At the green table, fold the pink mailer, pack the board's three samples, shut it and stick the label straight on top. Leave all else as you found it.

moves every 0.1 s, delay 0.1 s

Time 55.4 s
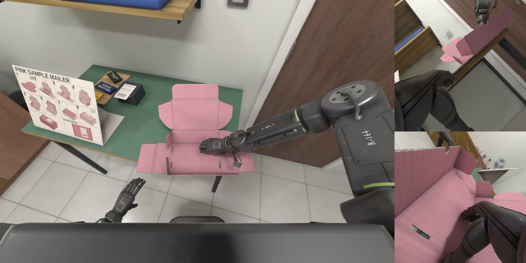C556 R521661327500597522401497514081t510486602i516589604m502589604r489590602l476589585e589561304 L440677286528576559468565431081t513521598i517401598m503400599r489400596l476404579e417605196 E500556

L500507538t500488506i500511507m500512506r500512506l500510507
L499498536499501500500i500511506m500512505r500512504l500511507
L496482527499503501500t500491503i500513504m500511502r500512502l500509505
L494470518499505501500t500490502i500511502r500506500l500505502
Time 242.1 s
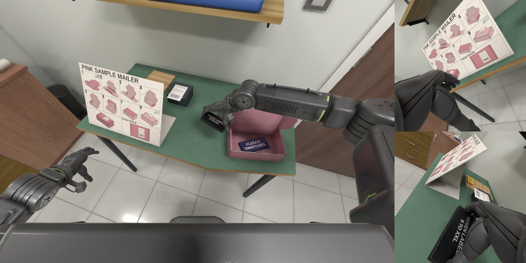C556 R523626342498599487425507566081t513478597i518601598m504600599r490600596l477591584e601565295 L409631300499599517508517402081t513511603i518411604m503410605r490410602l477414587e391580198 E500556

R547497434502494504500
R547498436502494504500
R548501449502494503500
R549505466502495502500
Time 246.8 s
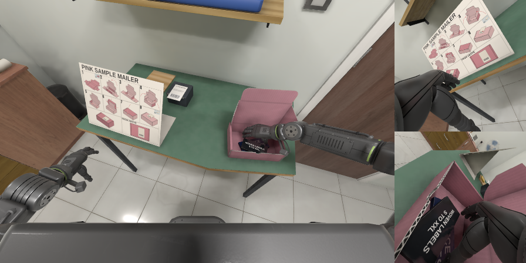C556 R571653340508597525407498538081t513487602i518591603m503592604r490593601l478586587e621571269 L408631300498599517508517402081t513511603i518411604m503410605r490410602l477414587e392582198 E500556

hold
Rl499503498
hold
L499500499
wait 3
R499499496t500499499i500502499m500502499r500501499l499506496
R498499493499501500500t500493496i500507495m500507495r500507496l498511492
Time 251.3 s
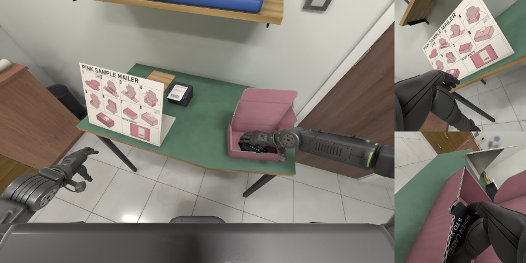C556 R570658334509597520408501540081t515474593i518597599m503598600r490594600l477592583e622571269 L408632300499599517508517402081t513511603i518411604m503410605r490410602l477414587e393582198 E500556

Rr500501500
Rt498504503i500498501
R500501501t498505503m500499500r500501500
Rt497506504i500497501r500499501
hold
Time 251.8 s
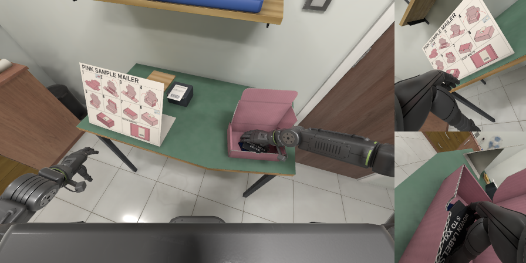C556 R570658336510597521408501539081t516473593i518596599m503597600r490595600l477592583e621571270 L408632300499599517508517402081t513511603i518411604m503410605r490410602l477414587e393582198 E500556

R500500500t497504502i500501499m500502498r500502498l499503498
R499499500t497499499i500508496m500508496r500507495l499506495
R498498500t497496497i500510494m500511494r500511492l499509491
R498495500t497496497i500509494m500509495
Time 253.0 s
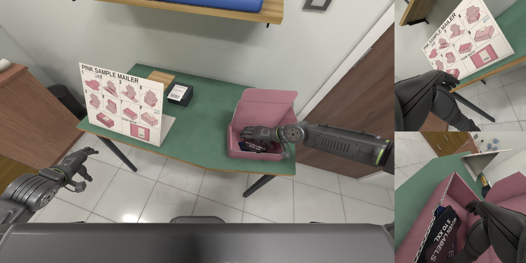C556 R570651335509597521408500539081t513471591i518608592m503608593r489608590l475603573e623568267 L408632300498599517508517402081t513511603i518411604m503410605r490410602l477414587e392582198 E500556

hold
R495498497497504505500t500502502i500497502m500496502r500498502l501497503
R491496495494508510500t500507506i500491506m500491506r500492506l501492507
R487495494491511514500t500511509i500488509m500488509r500488509l501489510
R486494493490512515500t500510507i500489508m500488508r500488508l500490508
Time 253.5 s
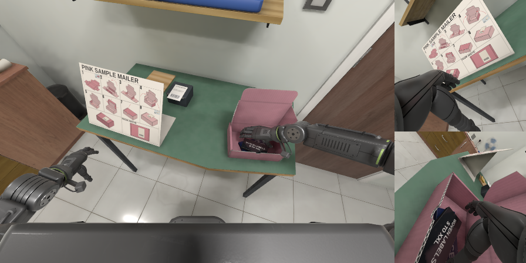C556 R569650335506598518409498542081t513473593i518605594m503605596r489606592l476598578e623568267 L408632300498599517508517402081t513511603i518411604m503410605r490410602l477414587e392582198 E500556

R486494492490512515500t500507504i500489507m500489506r500488507
R486494492490512515500t500505502i500494504m500494503r500494503
R486494492490512516500t500505503i500495503m500496502r500496502
R487495492490511515500t500506503
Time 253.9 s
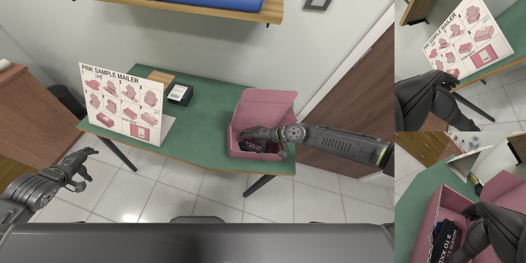C556 R564648333492599508417489554081t513484600i518592603m503591604r490592601l476588586e624569266 L408632300498599517508517402081t513511603i518411604m503410605r490410602l477414587e392582198 E500556

R490496494493508511500t500502500i500494502m500497500
Rt500499499i500499500m500499500
R497499498499502503500t500504501i500499500
Rt500501501i500502499m500501500
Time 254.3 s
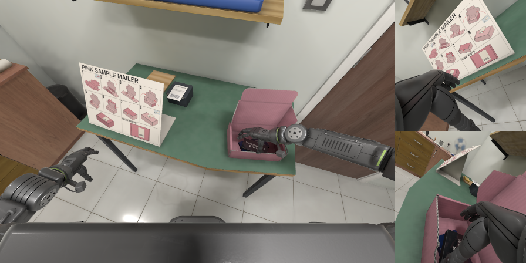C556 R561647331479598501424483563081t513488602i518587605m503589605r490591602l476588586e624570265 L408632300498599517508517402081t513511603i518411604m503410605r490410602l477414587e392582198 E500556

hold
hold
R499503498
R498508497
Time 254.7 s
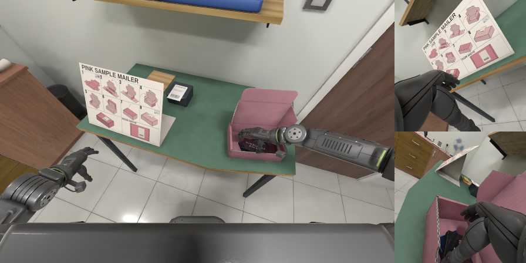C556 R560647330478598501425483564081t512489603i518589604m503589605r490590602l476588586e624571264 L408632300498599517508517402081t513511603i518411604m503410605r490410602l477414587e392582198 E500556

R497512496
R498514497
R499514498
R500514499
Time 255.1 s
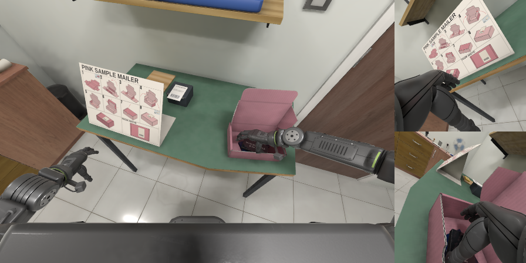C556 R559651330478598501425483563081t512489603i518589604m503589605r490590602l476588586e623572265 L408632300498599517508517402081t513511603i518411604m503410605r490410602l477414587e393582198 E500556

R500510499
hold
hold
hold
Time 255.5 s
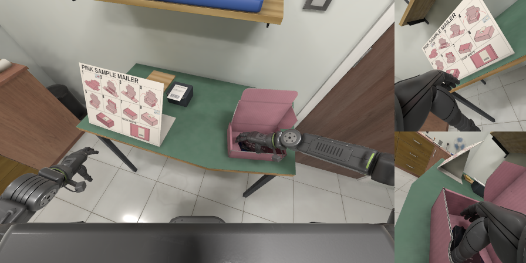C556 R559654330478598501425483564081t512489603i518589604m503589605r490590602l476588586e622575265 L408632300498599517508517402081t513511603i518411604m503410605r490410602l477414587e392582198 E500556

hold
R502499503e499498504
R503499507500499500500
R505499511
R505499512
R506500513
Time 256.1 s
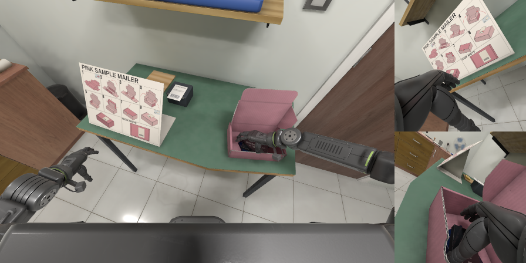C556 R560654331478598500424483563081t513489603i518589604m503589605r490590602l476588586e621575266 L408632300498599517508517402081t513511603i518411604m503410605r490410602l477414587e392582198 E500556

R506499512
hold
R503499504
hold
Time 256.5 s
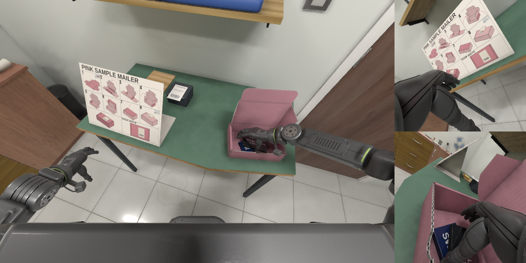C556 R562654335478598500424483563081t513489603i518589604m503589605r490590602l476588586e620576267 L408632300498599517508517402081t513511603i518411604m503410605r490410602l477414587e392582198 E500556

hold
hold
R499487495
R498472490
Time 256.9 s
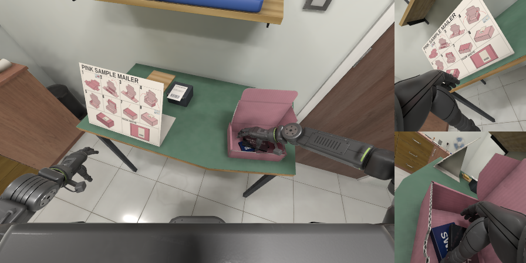C556 R562654336478598500424483563081t513489603i518589604m503589605r490590602l476588586e620576268 L408632300498599517508517402081t513511603i518411604m503410605r490410602l477414587e393582198 E500556

R496455485
R492446482499499499500
R478449476499496498500
R463459470498493497500
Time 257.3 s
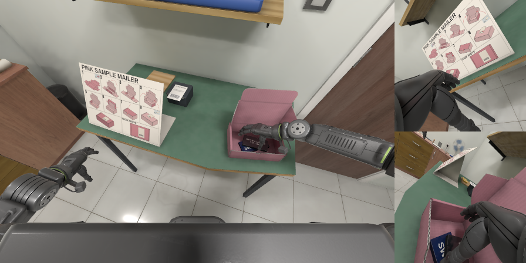C556 R561641332479598500424483563081t513489603i518589604m503589605r490590602l476588586e624569265 L408632300498599517508517402081t513511603i518411604m503410605r490410602l477414587e392582198 E500556

R449471463497490496500e498485511
R441479462496489495500
R439483470497492495500
R440486485498496496500
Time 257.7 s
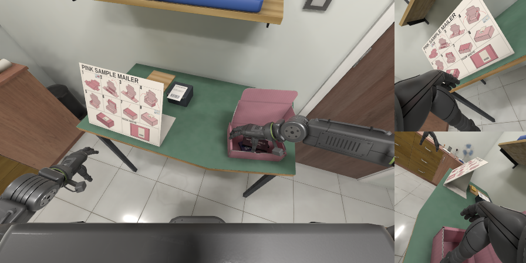C556 R546632321484599495417489555081t513489603i518589604m503589605r490590602l476588586e625563266 L408632300498599517508517402081t513511603i518411604m503410605r490410602l477414587e392582198 E500556

R442489510499504497500
R445492532500510498500
R446494547501515498500
R447494555502517499500
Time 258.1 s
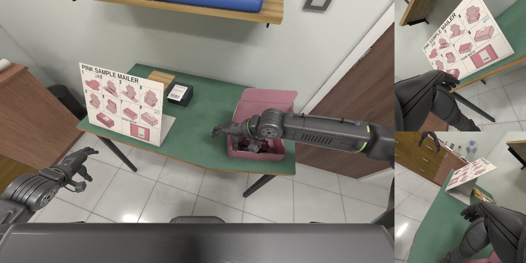C556 R528629324487599494419493558081t513489603i518589604m503589605r490590602l476588586e618566278 L408632300498599517508517402081t513511603i518411604m503410605r490410602l477414587e393582198 E500556

R448495557503518499500
R450495559503517499500
R456498562504515499500e444509537
R463501566504512499500
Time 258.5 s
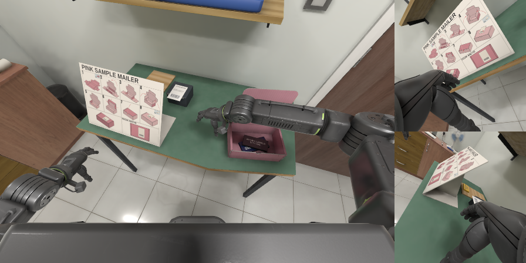C556 R512627342489599498430493571081t513489603i518589604m503589605r490590602l476588586e602572292 L408632300498599517508517402081t513511603i518411604m503410605r490410602l477414587e393582197 E500556

R470504569505510499500
R474506571505508499500
R477507573505508499500
R478507573505507500500
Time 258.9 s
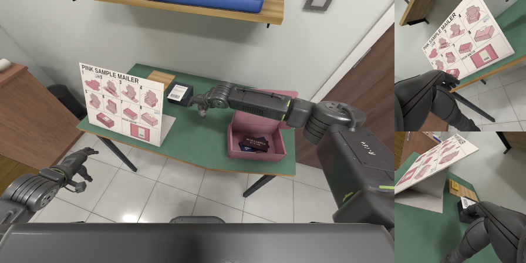C556 R502629364490599503438491578081t513489603i518589604m503589605r490590602l476588586e585573302 L408632300498599517508517402081t513511603i518411604m503410605r490410602l477414587e393582197 E500556

R479507570505507500500
R481507567505506500500
R486505551505505499500
R493504531
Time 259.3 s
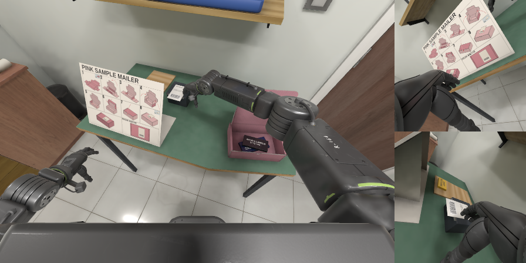C556 R495631386491599507443489581081t513489603i518589604m503589605r490590602l476588586e562574307 L408632300498599517508517402081t513511603i518411604m503410605r490410602l477414587e393582197 E500556

hold
hold
hold
hold
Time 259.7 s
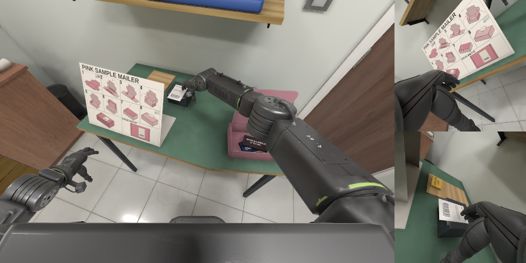C556 R494632391492599510445487582081t513489603i518589604m503589605r490590602l476588586e549573307 L408632300499599517508517402081t513511603i518411604m503410605r490410602l477414587e393582197 E500556

hold
B503501501
B510503503
B519505506
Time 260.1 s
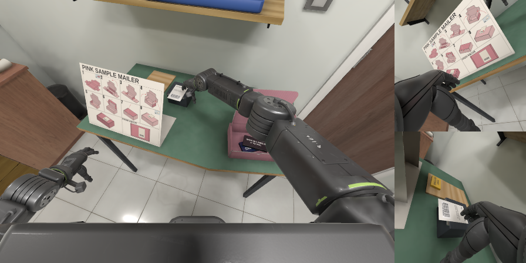C556 R494632392492599511445487582081t513489603i518589604m503589605r490590602l476588586e549574307 L408632300499599517508517402081t513511603i518411604m503410605r490410602l477414587e393582197 E500556

B529508509
B538511512
R500501502 B546514515
B552516517
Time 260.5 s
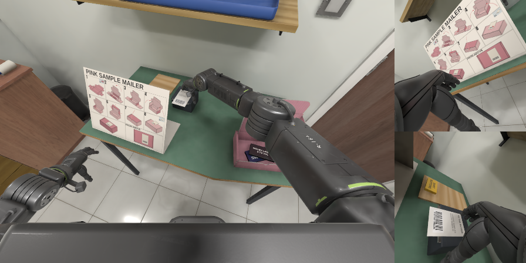C556 R493632392492599511445487582081t513489603i518589604m503589605r490590602l476588586e549574305 L408632300498599517508517402081t513511603i518411604m503410605r490410602l477414587e393582196 E500556

B557517518
B559517519
B560518520
B559518519
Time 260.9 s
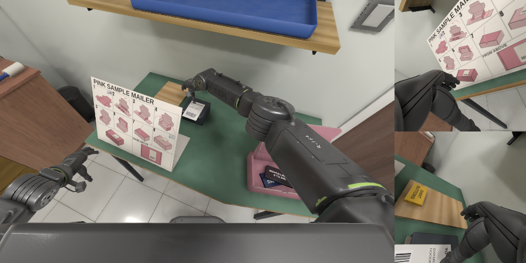C556 R493632392492599510445487582081t513489603i518589604m503589605r490590602l476588586e550573303 L408632300499599517508517402081t513511603i518411604m503410605r490410602l477414587e394582195 E500556

B557517518
B553515517
B548514516
B540512513
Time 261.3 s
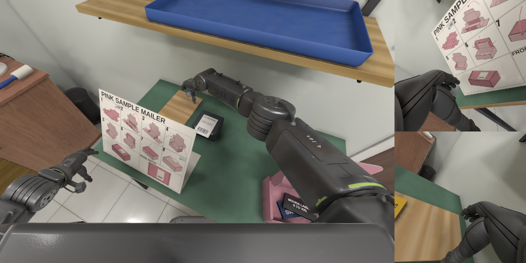C556 R494632391492599510445487582081t513489603i518589604m503589605r490590602l476588586e550573303 L408632300499599517508517402081t513511603i518411604m503410605r490410602l477414587e394582194 E500556

B531509510
B522506507
B512503504
hold
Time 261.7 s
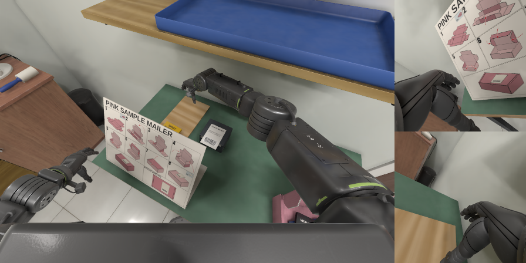C556 R494632391492599510445487582081t513489603i518589604m503589605r490590602l476588586e550573305 L409632299499599517508517402081t513511603i518411604m503410605r490410602l477414587e394582195 E500556

hold
hold
hold
hold
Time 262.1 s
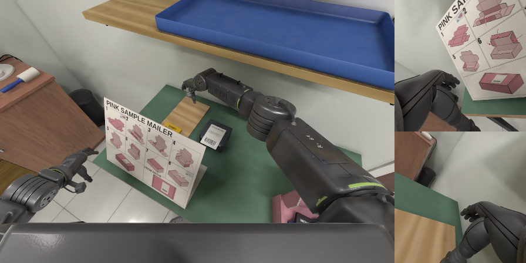C556 R493632392492599511445487582081t513489603i518589604m503589605r490590602l476588586e549573308 L408632300498599517508517402081t513511603i518411604m503410605r490410602l477414587e393582197 E500556

hold
hold
hold
R491505482498495500500m500501500l500501500
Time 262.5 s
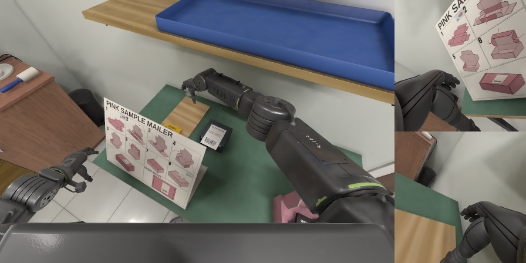C556 R494632392492599510445487582081t513489603i518589604m503589605r490590602l476588586e549573307 L408632300499599517508517402081t513511603i518411604m503410605r490410602l477414587e393582197 E500556

R480512466496489499500t500494497i500506497m500506497r500506497l500505496
R472519451494485499500t500490494i500512493m500512493r500510494l500510492
R469520446493483498500t501489493i500512493
R468521444493482498500t499492495m500508495r500507495
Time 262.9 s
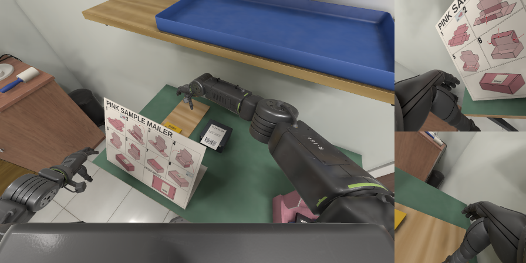C556 R488636382492600506436490576081t513482600i518597600m503597601r490597598l477592583e552576306 L408632300499599517508517402081t513511603i518411604m503410605r490410602l477414587e393582197 E500556

R467521444493482498500t500496497m500503498
R467521444493482499500e495512495
R469520447493483499500
R478514460495487499500
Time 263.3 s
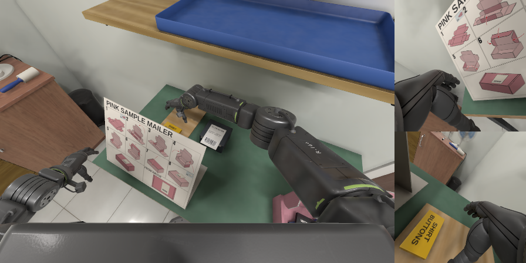C556 R477643365494600497423497563081t513477596i518602596m503602597r489602594l477595580e552580305 L408632300499599517508517402081t513511603i518411604m503410605r490410602l477414587e393582197 E500556

hold
R496502490
Rl499503498
hold
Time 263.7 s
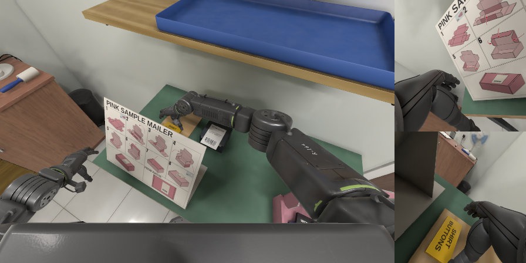C556 R473646357495600493417500556081t512477596i518602596m503602597r489602594l477596580e551582304 L408632300499599517508517402081t513511603i518411604m503410605r490410602l477414587e393582197 E500556

Rl499503497
hold
hold
hold
R502498499
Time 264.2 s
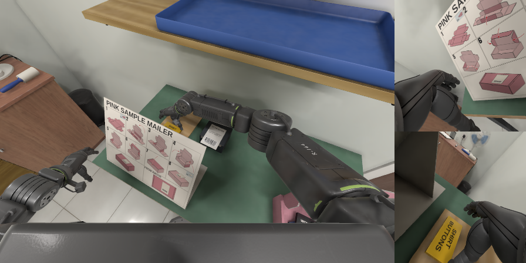C556 R472646357495600493417500556081t512477596i518602596m503602597r489602594l476599577e551582304 L408632300499599517508517402081t513511603i518411604m503410605r490410602l477414587e393582197 E500556

hold
hold
hold
R498515497
R496530496501499499500
